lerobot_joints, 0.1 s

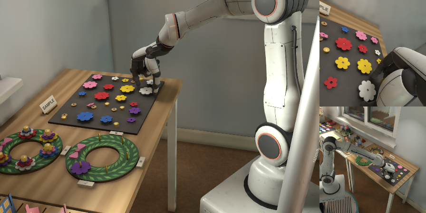R joints 6 7 112 7 29 -28, 649 -21 43, 1 0 -100, 100 6 1, 45, tips 21 21 176, 21 112 178, 9 62 105, -14 57 93, -30 55 84. Torso joints 271. Base. Camera -297 754 683, 64 -57 -52, -67 -74 -2
{"j1.pos": 6.4, "j2.pos": 6.5, "j3.pos": 112.4, "j4.pos": 7.1, "j5.pos": 28.7, "j6.pos": -28.2, "grip.pos": 33, "thumb_x.pos": 21.1, "thumb_y.pos": 20.8, "thumb_z.pos": 176.5, "index_x.pos": 21.4, "index_y.pos": 111.8, "index_z.pos": 178.0, "middle_x.pos": 8.6, "middle_y.pos": 62.0, "middle_z.pos": 105.2, "ring_x.pos": -13.8, "ring_y.pos": 57.5, "ring_z.pos": 93.3, "little_x.pos": -30.0, "little_y.pos": 55.0, "little_z.pos": 84.3, "t1.pos": 270.6, "forward.pos": 0.0, "left.pos": 0.0, "turn_left.pos": 0.0}

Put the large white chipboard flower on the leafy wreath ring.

{"j1.pos": 6.5, "j2.pos": 7.4, "j3.pos": 113.3, "j4.pos": 8.8, "j5.pos": 26.7, "j6.pos": -29.0, "grip.pos": 29, "thumb_x.pos": 21.1, "thumb_y.pos": 24.6, "thumb_z.pos": 176.5, "index_x.pos": 21.4, "index_y.pos": 106.9, "index_z.pos": 177.9, "middle_x.pos": 8.6, "middle_y.pos": 62.0, "middle_z.pos": 104.6, "ring_x.pos": -13.8, "ring_y.pos": 57.6, "ring_z.pos": 93.0, "little_x.pos": -29.6, "little_y.pos": 55.0, "little_z.pos": 84.3, "t1.pos": 270.6, "forward.pos": 0.1, "left.pos": 0.2, "turn_left.pos": 0.0}
